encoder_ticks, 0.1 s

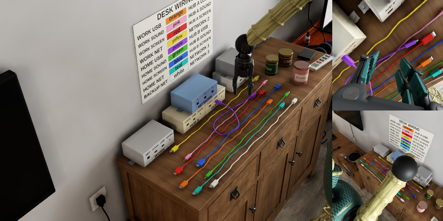R joints 149 10 19 113 -27 -42 88, 668 -131 87, 0 1 -100, -84 -55 0, 50. Torso joints 559. Camera -136 1241 1211, 54 -57 -62, -76 -65 -6
3746,2164,2259,3339,1746,1567,3054,50,559

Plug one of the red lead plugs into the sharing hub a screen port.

3768,2140,2201,3354,1805,1590,3187,54,559
